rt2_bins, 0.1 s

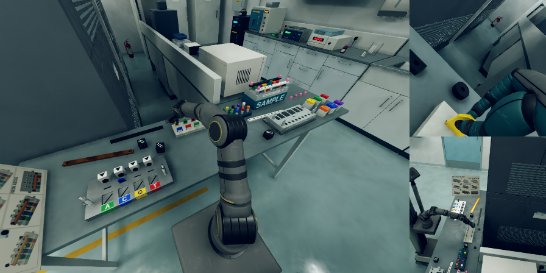R 659 -15 54, 14 0 -99, 99 -2 14, 0, tips 13 31 104, 14 44 105, 5 37 60. Base. Camera 12 122 584, 62 -31 -72, -45 -89 0

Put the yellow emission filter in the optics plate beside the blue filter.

0 126 130 142 128 128 128 255 128 128 128 128 128 128 128 128 128 128 128 128
